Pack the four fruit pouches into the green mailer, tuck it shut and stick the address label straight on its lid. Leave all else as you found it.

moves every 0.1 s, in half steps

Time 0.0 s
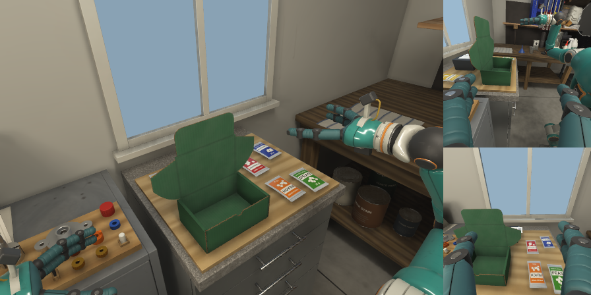C532 R554577394436514576577498564126t500425646i512574647m488574647e633631359 L443613327582517555556497417126t500575645i512426647m488426647e406666257

hold
R501494498 L500492500e497490495
R501476496e494484504 L501476498e494472487
R503458497502500501500e491468508 L501458496502500501500e494452485
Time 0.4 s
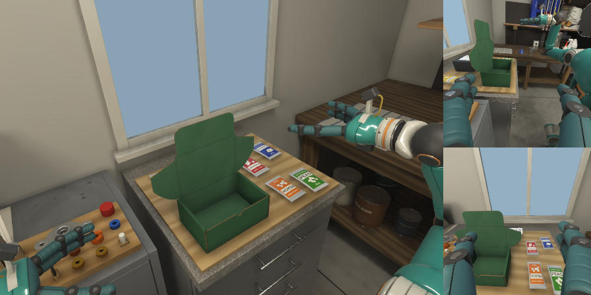C532 R554574393436513576576498564126t500425646i512574647m488574647e632629359 L443610327582517555556497417126t500575645i512426647m488426647e405663256

R503448499e494458506 L501448498e494442485
R501446498e495452503 L500446500e496438488
R498452499e497454501 L500454500e500442487
R497468501e499466496 L499468502e506452483
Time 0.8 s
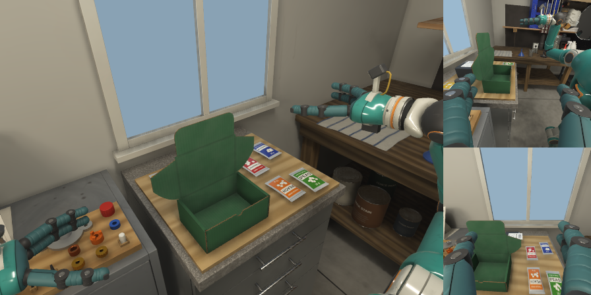C532 R554563393436513576577498564126t500425646i512574647m488574647e631619360 L443599327582517555556498417126t500575645i512426647m488426647e404651253

R496488505498500499500e497486495 L499488504498500499500e509468480
R496504505 L499504504
hold
hold
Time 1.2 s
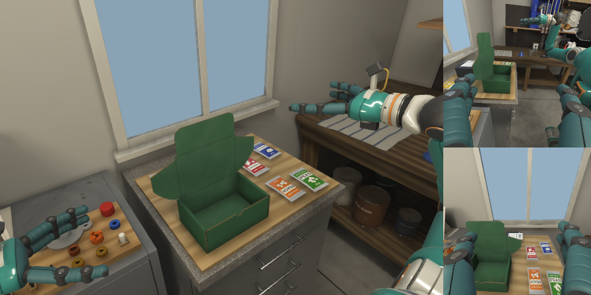C532 R553563394436514576577498564126t500425646i512574647m488574647e631618359 L443599328582517554556497417126t500575645i512426647m488426647e406647250

L501494498
hold
L497500503497498503500
L491504514492494510500
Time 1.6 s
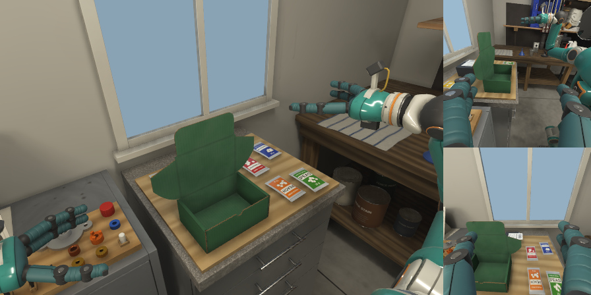C532 R554563394436513576577498564126t500425646i512574647m488574647e631618359 L443599328581520555557497418126t500575645i512426647m488426647e405646251

L483508526489492520500
L477512537485488527500
L472518546478484535500
L467522554474480540500
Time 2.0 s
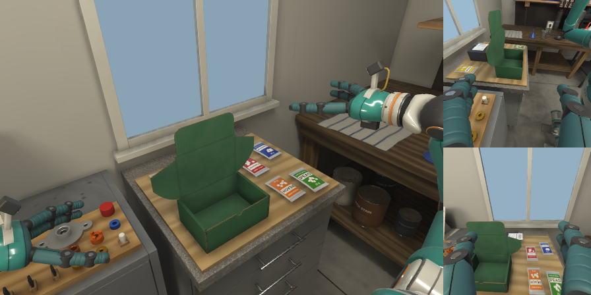C532 R554562394436513576577498564126t500425646i512574647m488574647e631618359 L437603337569544558565500424126t500575645i512426647m488426647e400636253

L464522558473480544500
L463522559472480546500
L463522559472478546500
L465524560473478544500
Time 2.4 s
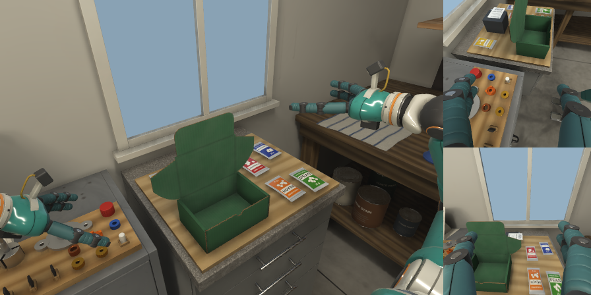C532 R554563394436513576577498564126t500425646i512574647m488574647e631618359 L429609350541574554574508433126t500575645i512426647m488426647e397618262

L465524562473480544500
L465524562472480546500
L468524559475480544500
L470524558475480542500e532446563
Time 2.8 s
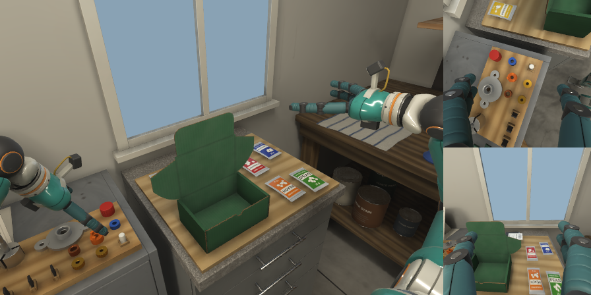C532 R554563394437513576577498564126t500425646i512574647m488574647e631617359 L420615362507591541579520442126t500575645i512426647m488426647e401605276

L475520549480484535500e530450554
L479516537484488528500
L488510523490492518500
L497504509
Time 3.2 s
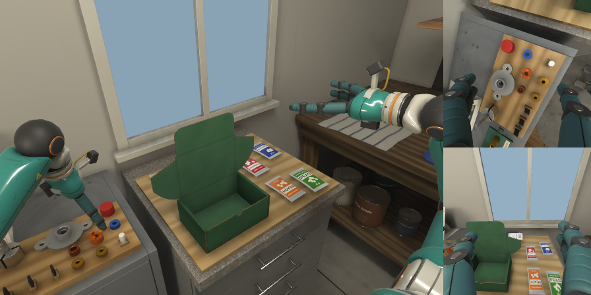C532 R554563394436513576577498564126t500425646i512574647m488574647e631618359 L416618369487594531579529446126t500575645i512426647m488426647e407597286

L499502502
hold
hold
B504500495
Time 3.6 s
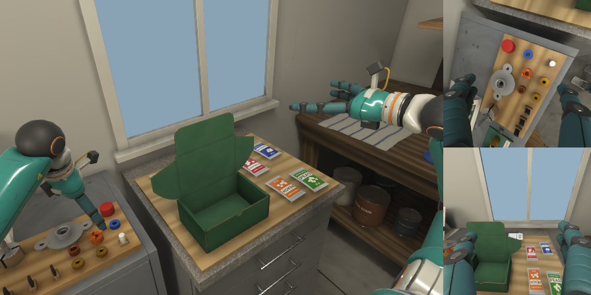C532 R554562394436513576577498564126t500425646i512574647m488574647e631618359 L416618369487594531579529446126t500575645i512426647m488426647e407597286

B512501483
B524502466
B536502450
B545501439
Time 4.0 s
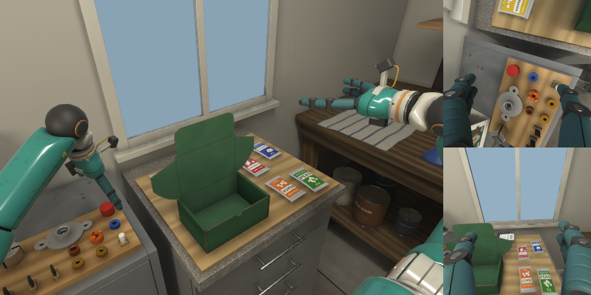C532 R562562399446513583583498555126t500425646i512574647m488574647e634618357 L422618391491594533572529437126t500575645i512426647m488426647e405597305

B549501433
B550501431
B547501435
B541501443
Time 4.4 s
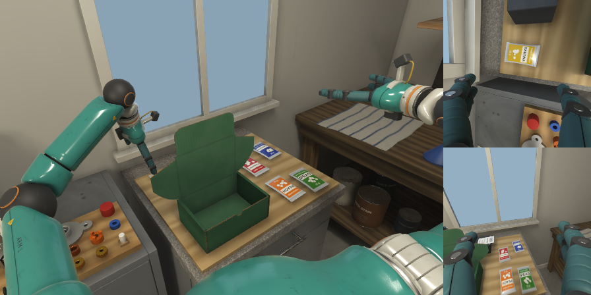C532 R579563409463513592593498538126t500425646i512574647m488574647e641618353 L440618428498594533558528424126t500575645i512426647m488426647e406597347

B531501456
B520501471
B508501488
hold
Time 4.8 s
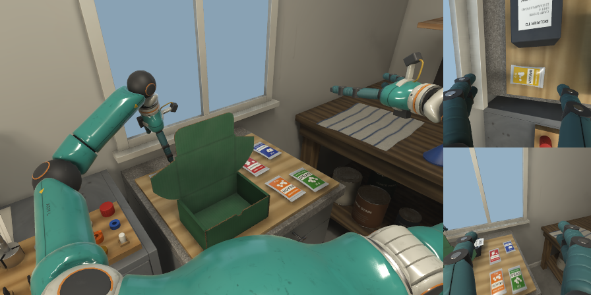C532 R585563412470513594595498531126t500425646i512574647m488574647e644618350 L448618440500594533553528420126t500575645i512426647m488426647e410597367

hold
L500518500496500501500e500498500 B501500499
L498546506489500501500e500500500
L494574511481498500500e510514508
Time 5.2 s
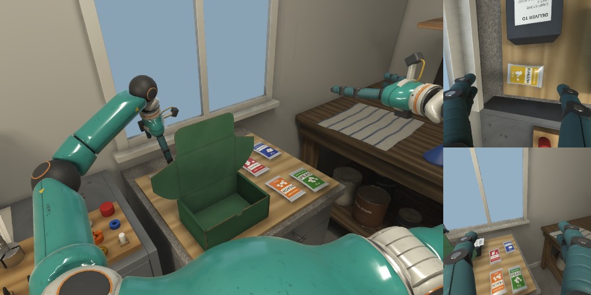C532 R586563411470513594595498531126t500425646i512574647m488574647e644617350 L448624441500596528553524419126t500575645i512426647m488426647e410597367

L492594510475498500500
L493600508471498499500
L493596508469500498500
L494578506473500499500
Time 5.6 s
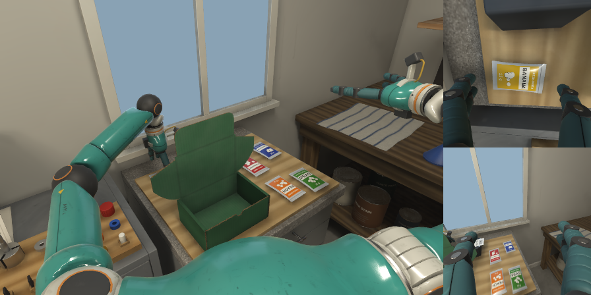C532 R586562411470513594595498531126t500425646i512574647m488574647e644617350 L446645442500600507553506416126t500575645i512426647m488426647e416603371

L496550505481500500500
L499522502491500501500
hold
hold
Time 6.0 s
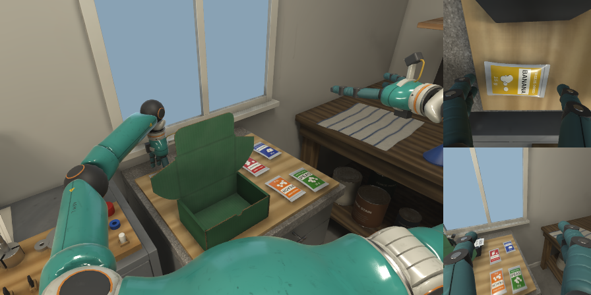C532 R586562411470513594595498531126t500425646i512574647m488574647e644617350 L446650442500600500553501415126t500575645i512426647m488426647e421604373

hold
L497516501
L496528499500498500500
L499530497
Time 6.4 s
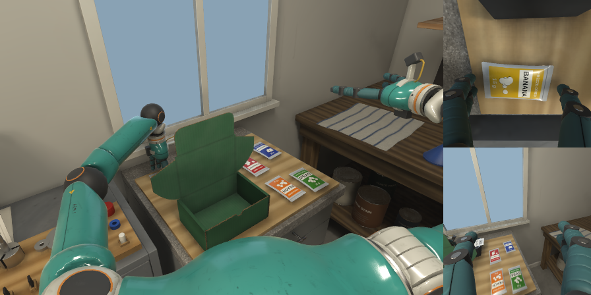C532 R586563411470513594595498531126t500425646i512574647m488574647e644618350 L446653442500600501554501416126t500575645i512426647m488426647e421606373

L498522499
L500516500
L500510500
hold
hold
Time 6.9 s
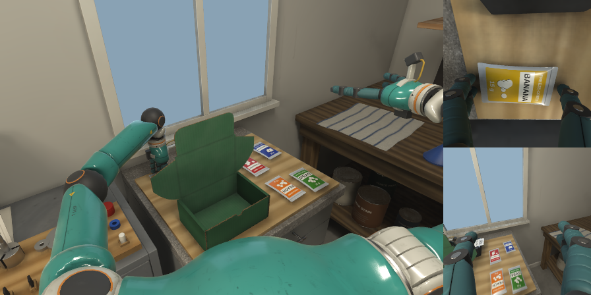C532 R586562411470513594595498531126t500425646i512574647m488574647e644618350 L446656442500600501554501416126t500575645i512426647m488426647e420608372

Lt500496500i500504500m500504500
Lt500495500i500505500m500505500
Lt500494500i500505500m500505500
Lt500494500i500505500m500505500
Lt500494501i500505500m500506500
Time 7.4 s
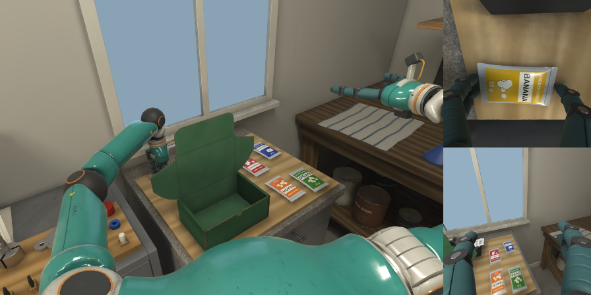C532 R586562411470513594595498531126t500425646i512574647m488574647e644618350 L446656442500600501554501416124t500572644i512431646m488431646e420608372

Lt500494501i500506500m500506500
Lt500494501i500506500m500506500
Li500506500m500506500
Lt500499501i500502501m500502501
Lt500495502i500504501m500504501
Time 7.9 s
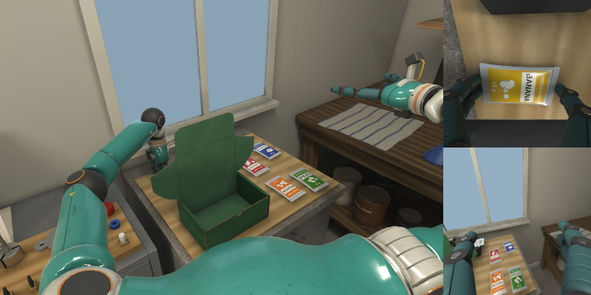C532 R586562411470513594595498531126t500425646i512574647m488574647e644618350 L446656442500600501554501416117t500570645i512436646m488436646e420608372

hold
L500500500t500494502i500504501m500504501
R499502502 L500496500502498501500m500504501
R494508511497496495500 L498486493506492500500
R487516521495490490500 L494474487511484497500
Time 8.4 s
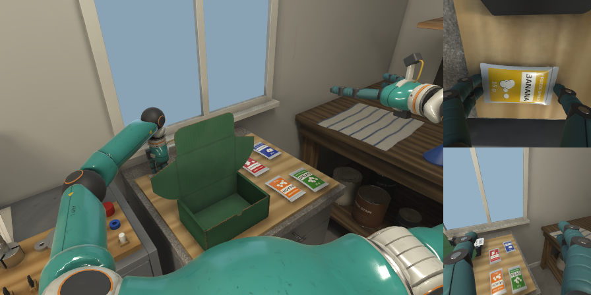C532 R585563412469514594595497532126t500425646i512574647m488574647e644618350 L446655441499600502556502417114t500568646i512437646m488437646e418608372

R478524533491484482500 L491456478518472496500
R470534545487480477500 L489442469523462493500
R464542558484476472500 L486426460526454492500
R458550564483472469500 L485420455524448491500
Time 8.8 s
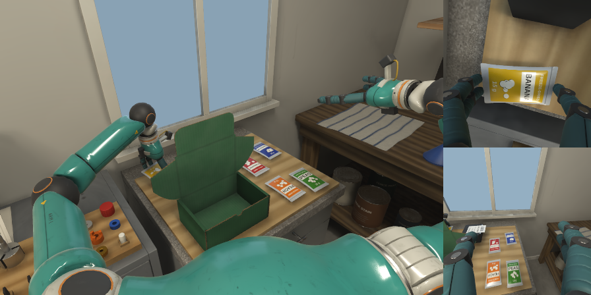C532 R579570421460529587588485546126t500425646i512574647m488574647e644613351 L443643435501598519576512436113t500568646i512437647m488437647e405606364

R458548564483470469500 L485416457522446491500
R461544561485472470500 L486420460518450489500
R469536549487478477500 L489434465513458492500e473464474
R477526537491484482500 L492450474509468492500e480466478
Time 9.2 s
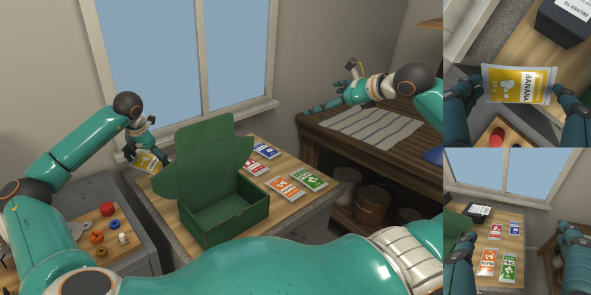C532 R570580434452548573573475564126t500425646i512574647m488574647e643598352 L440626427498594533594513469113t500567646i512438647m488438647e396600357

R489514520 L496472486504482495500
R496506505499498497500
R500502500 L500500500
Li500504500m500504500
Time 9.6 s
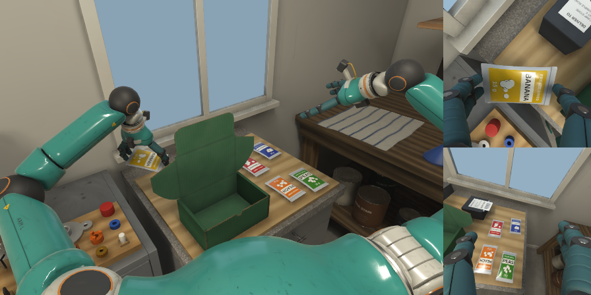C532 R569582436451552571569473567126t500425646i512574647m488574647e643593352 L440623425497594534597511477112t500567646i512438647m488438647e395598355

B500499501
B499496508
B497490521
B495482536
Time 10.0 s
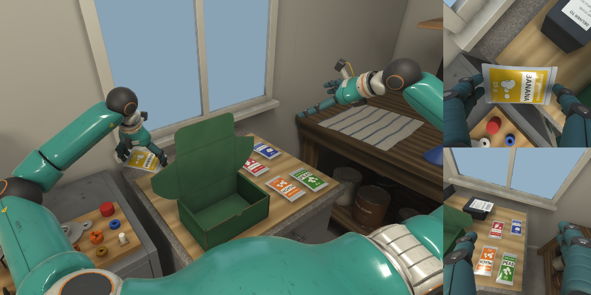C532 R566582438450552569567473569126t500425646i512574647m488574647e643593355 L438623423496594534597511479111t500567646i512439646m488439646e395598352

B494474548
B493469557
Lt500495500i500503501m500503501 B493467563
B493467565
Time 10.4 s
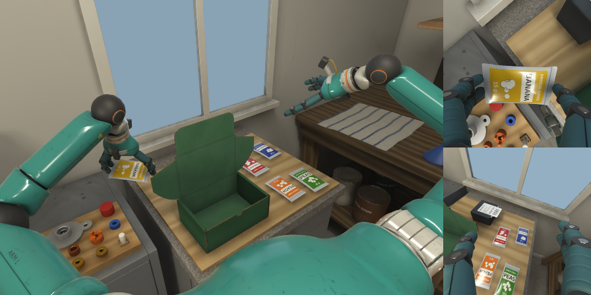C532 R555582444439552560555473579126t500425646i512574647m488574647e644593375 L430623409491594533599511495110t500567646i512439646m488439646e400598332

B493468562
B493472555
B495477545
B496484532
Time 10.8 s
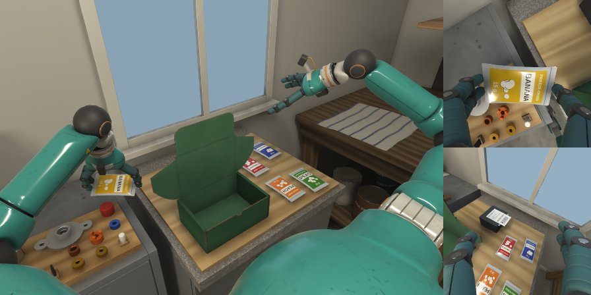C532 R542582449430551549541473587126t500425646i512574647m488574647e640593396 L425623394485594531599512512109t500566645i512440647m488440647e407598312

B498491517
hold
hold
hold
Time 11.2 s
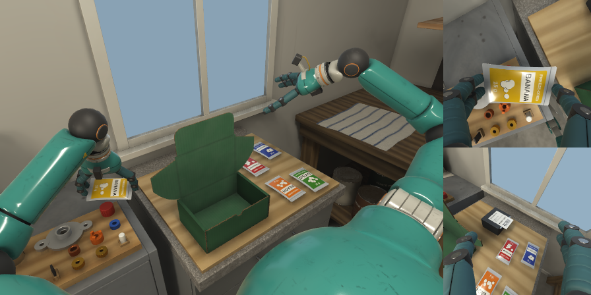C532 R539582450428551547539473588126t500425646i512574647m488574647e639593400 L424623391484594531598511515109t500565645i512440647m488440647e409598309

hold
hold
L502496482500498500500i500504500m500504500
L503492461501496498500
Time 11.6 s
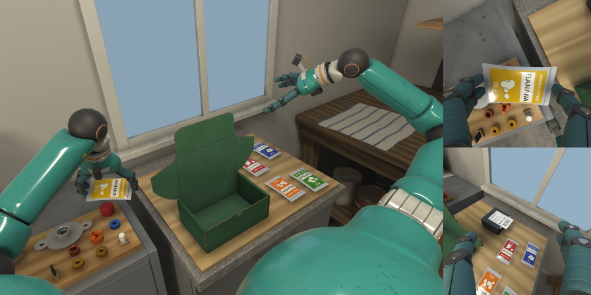C532 R539582450428551547539473588126t500425646i512574647m488574647e639593400 L424623390484594530598511515108t500565645i512440647m488440647e408598308

L508484437503494497500e482484446
L520480422504492495500e480470426
L549478417504490493500e487470437
L577476427504488489500e495480465
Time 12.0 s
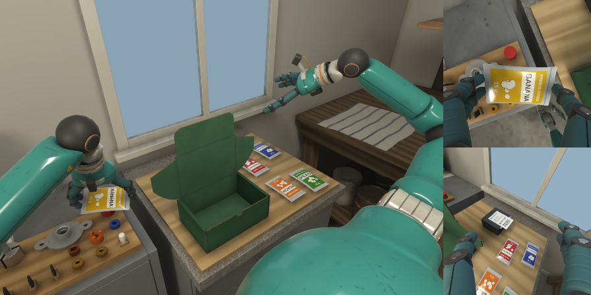C532 R539582450428551547539473588126t500425646i512574647m488574647e639593400 L429618374485593532597508522107t500566645i512441647m488441647e405593295

L602482458502486488500e505476510
L618488489501486490500e516464547
L626492515499488491500e528458579
L623496529499490491500e539458591
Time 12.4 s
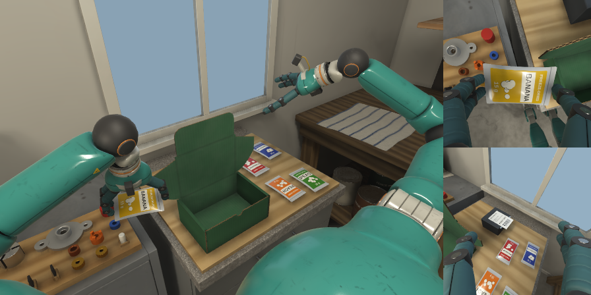C532 R539582450428551547539473588126t500425646i512574647m488574647e639593400 L453616370489594532595501531107t500565645i512441647m488441647e408586303

L620504540498490493500e552466604
L615510547498488493500
L613518553497486495500e570484606
L610526556499486496500e577474591
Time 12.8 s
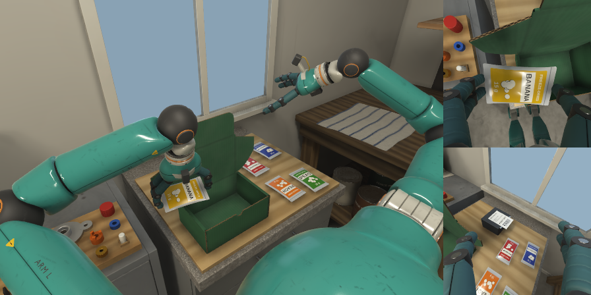C532 R539582450428552547539473588126t500425646i512574647m488574647e639594400 L478618379490595530592498540107t500565645i512441647m488441646e421580326

L601542557499486497500e580486584
L590558558498484499500
L568584554496484499500
L549594548498484499500
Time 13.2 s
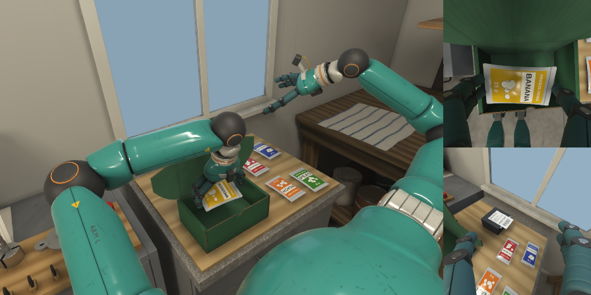C532 R539582450428552547539473588126t500425646i512574647m488574647e639593400 L497630391487596526586498550107t500565645i512441647m488441646e438581343

L527596534499486502500t500494501i500503501m500503501
L510588520499488502500
L501568511500492500500
L496546505502494501500t500497500i500503500
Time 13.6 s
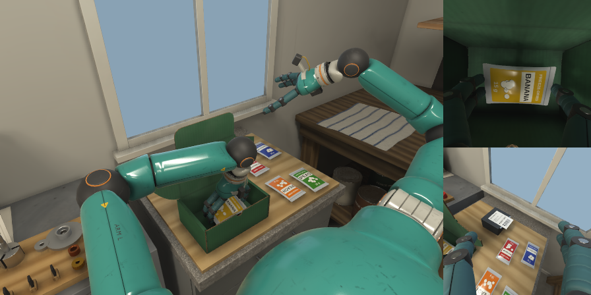C532 R539582450428552547539473588126t500425646i512574647m488574647e639593400 L500649396483596523581500558106t500564645i512441647m488441647e444591348

L497524503t500499500i500501500m500501500
L498508499500500500500t500501500i500499500m500499500
L498500499t500502500i500497500m500497500
Lt500504500i500496500m500496500
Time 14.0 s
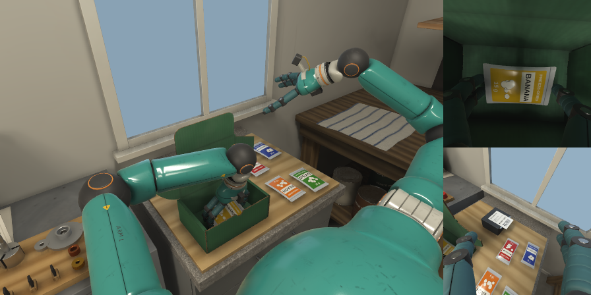C532 R539582450428551547539473588126t500425646i512574647m488574647e639594400 L500652396483596524581500559109t500566645i512440647m488440647e444593348

Lt500505500i500494500m500493500
Lt500507500i500490500m500490500
hold
Lt500502501
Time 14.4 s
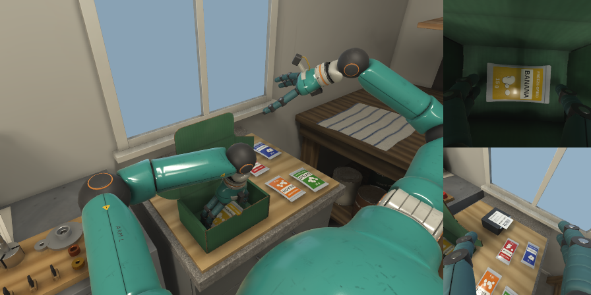C532 R539582450428551547539473588126t500425646i512574647m488574647e639594400 L500652396483596524581500559124t500572645i512431647m488431647e444593348

hold
Lt500499500
hold
hold
hold
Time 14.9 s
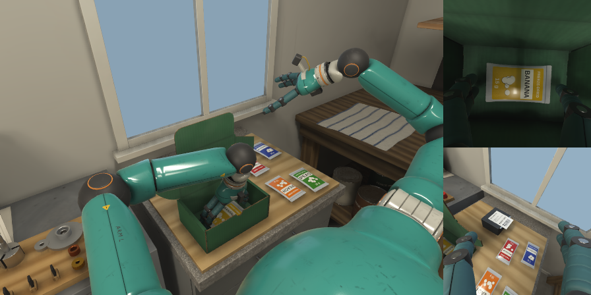C532 R539582450428551547539473588126t500425646i512574647m488574647e639594400 L500652396483596524581500559126t500572645i512429647m488429647e444593348

R506510515501500498500 L503484499501508503500
R509524528499498496500 L505464497501516504500
R512544546499496491500 L506438494502528507500
R512558559500494487500 L504422487504538508500
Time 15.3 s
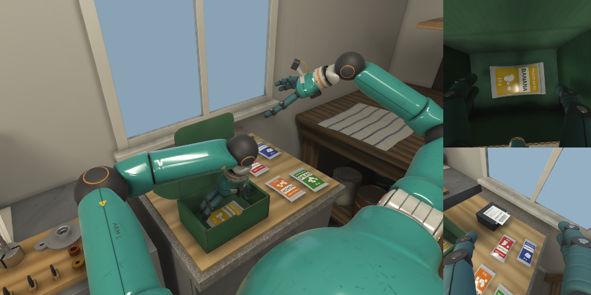C532 R541589457430555545535472589126t500425646i512574647m488574647e639595400 L501642395483595528589502546126t500573645i512429647m488429647e444588348

R504572563501490484500 L494416475506544508500
R497582560501486479500e475504523 L480420464506546508500
R485590556501480473500e458532543 L458434448509546505500
R474594552502476469500e437552557 L437452435510548501500
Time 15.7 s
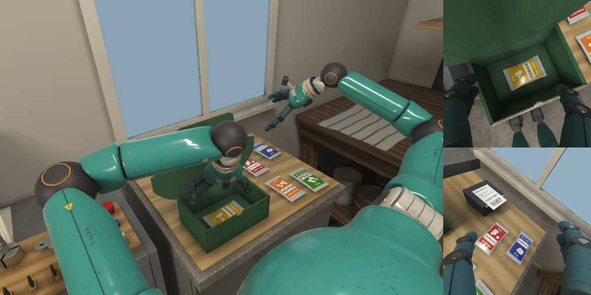C532 R540607470435566537519467592126t500425646i512574647m488574647e634597405 L495626387490592538599505513126t500573645i512429647m488429647e434579339

R468596544504472463500e429552554 L419468427511548499500
R465592537505468460500e420544551 L410480423511548497500
R468582532506466458500e418530544 L403488430511550497500
R475578530504464455500 L398494439509552499500
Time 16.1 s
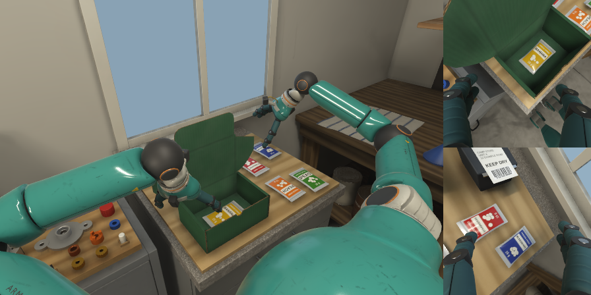C532 R534626478450583525486463592126t500425646i512574647m488574647e617606416 L476622371508588547597503477126t500573645i512429647m488429647e411583310

R485566531504464455500 L403492455509550499500
R496558532503464454500 L410492472509546499500
R508552532501466454500e421486522 L429494485506536500500
R520546534497468453500e420478518 L450498492504526499500
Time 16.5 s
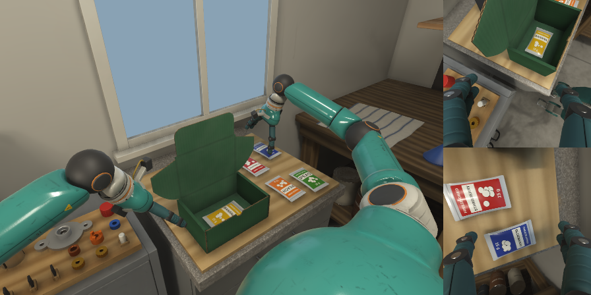C532 R535639485475596515452474584126t500425646i512574647m488574647e599606423 L459621366524585547586504449126t500573645i512429647m488429647e404588281

R527540532494472456500 L472500497502516501500
R529540527487478462500 L487500500
R526538517485486474500
R516536508486494485500
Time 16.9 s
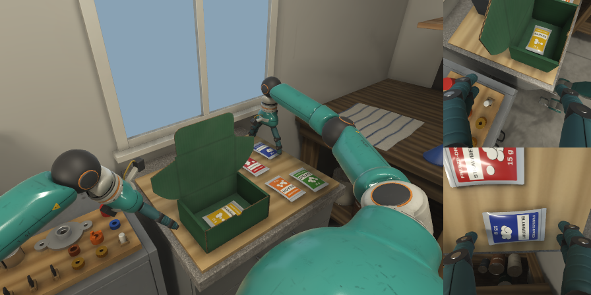C532 R541648489497600503436495577126t500425646i512574647m488574647e583603425 L457621366526585546584504445126t500573645i512429647m488429647e404589277

R508524501491498491500
R502510501
hold
hold
R500502500
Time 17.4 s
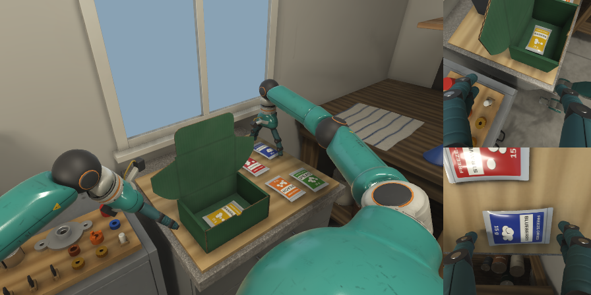C532 R541650489500600501436499576126t500425646i512574647m488574647e578603425 L457621366526585546584504445126t500573645i512429647m488429647e404589277

R497506501
R497512503
R497518503
R497520501
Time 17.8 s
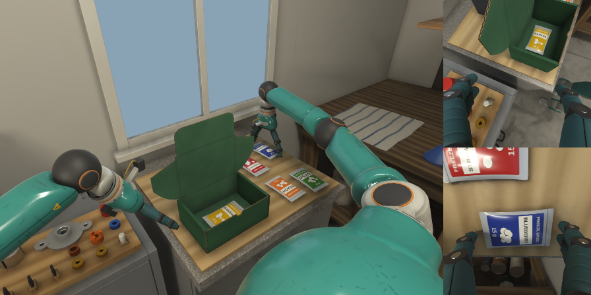C532 R541652490500600501436499577126t500425646i512574647m488574647e577604425 L457621366526585546584504445126t500573645i512429647m488429647e404589277

R498514499
R500508500
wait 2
R500504500
R500506500t500504500i500496500m500496500
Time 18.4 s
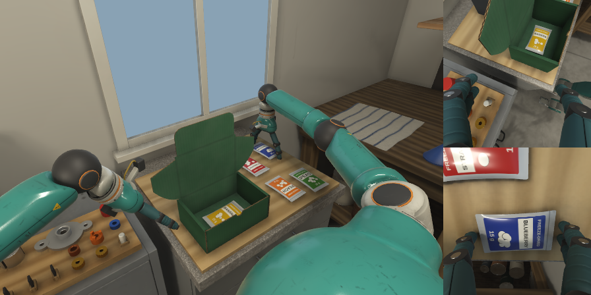C532 R540654490500600501436499577126t500425645i512574647m488574647e577605425 L457621366526585546584504445126t500573645i512429647m488429647e404589277

Rt500505500i500495500m500495500
Ri500495500m500495500
Rt500506500i500494500m500494500
Rt500506501i500494501m500494501
Rt500506501i500493501m500493501
Rt500505501i500493501m500493501
Rt500505501
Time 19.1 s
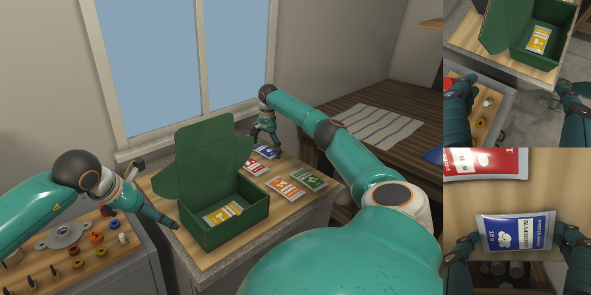C532 R540654490499600501436499577118t500431645i512566646m488566646e577605425 L457621366526585546584504445126t500573645i512429647m488429647e404589277

Rt500505501i500493501m500494501
Rt500500501m500494501
Rt500501501i500498501m500498501
R503506499498498499500t500505502i500496501m500496501
Rt500506501i500496501m500496501
R502502501t500506501i500495501m500495501
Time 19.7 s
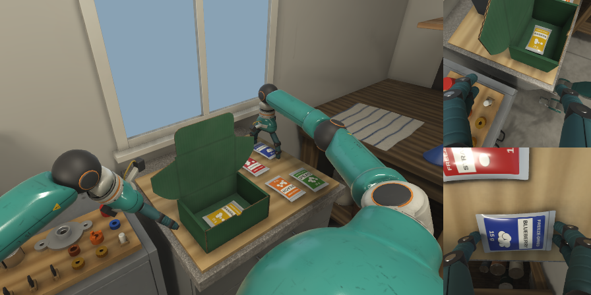C532 R540654490499600501435499576116t500432645i512565646m488565646e577605425 L457621365526585546584504445126t500573645i512429647m488429647e404589277

R503498499500500500500i500494501m500494501
R505492485506496502500
R509484467512490502500
R513476449516486503500
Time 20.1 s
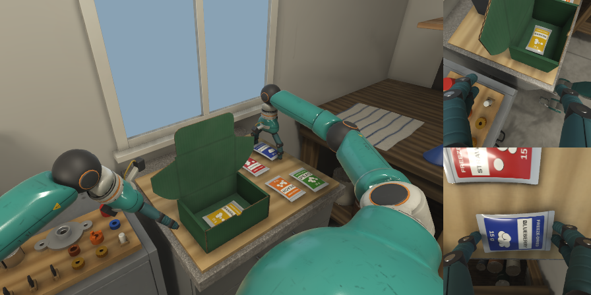C532 R542652485499600507432494573114t500433645i512563646m488563646e587607425 L457621366526585546584504445126t500573645i512429647m488429647e404589277

R512472439518482504500
R513468430518478504500
R515464417518472504500t500506501i500496501m500496501e597476474
R520462401518466502500e600464466
